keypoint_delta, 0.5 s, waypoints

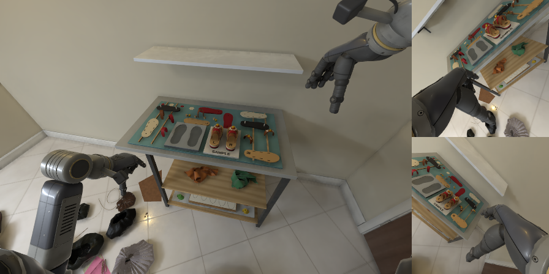R 279 188 353, 0 100 0, 5 0 100, 96, tips 15 -12 123, 21 106 124, 4 106 125, -13 107 122, -28 104 102. L -254 494 319, 0 100 0, -31 0 -95, 72, tips 15 12 123, 15 -105 124, 6 -44 75, -10 -40 67, -21 -39 60. Base. Camera 669, 0 68 73, 100 0 0

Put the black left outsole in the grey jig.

R500500501 L519534554508500526491500473t500481497i500518496m500500500r500500500l500500500
